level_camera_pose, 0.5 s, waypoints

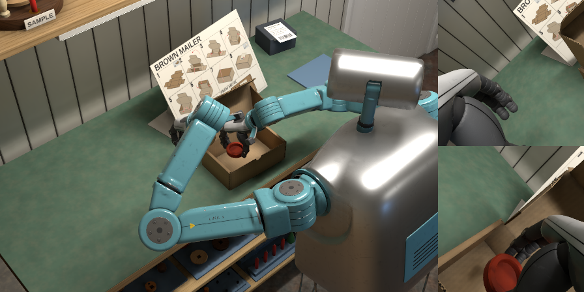R 39 1320 1358, 0 100 0, -77 0 64, 51, tips 15 14 124, 21 79 125, 4 80 125. L -82 1124 1155, 0 100 -1, 66 0 -75, 50, tips 15 -15 125, 21 -79 126, 4 -79 125. Base. Camera 2197, 0 69 72, 100 1 0
R510830590500600500423500564051t500500500i500500500m500500500 L479781539500600499566500425050t500500500i500500500m500500500 B500500500

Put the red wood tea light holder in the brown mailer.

R508836589500600500423500564036t501516498i499490499m500494499
